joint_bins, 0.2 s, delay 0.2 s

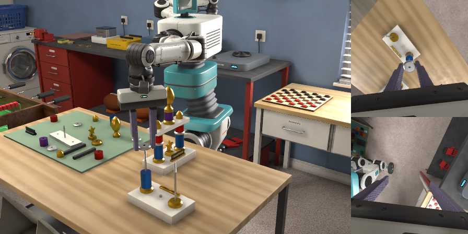R joints 105 6 67 127 65 97 43, 138 -507 1093, 0 0 -100, 0 -100 0, 128. L joints 80 140 -81 57 -84 96 -128, -150 752 1039, 0 0 -100, 72 69 0, 38. Torso joints 395. Base. Camera -684 1619 1506, 42 -84 -35, -90 -44 -1

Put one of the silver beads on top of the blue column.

128 128 128 128 128 128 128 255 129 128 127 128 128 127 128 56 128 128 128 128
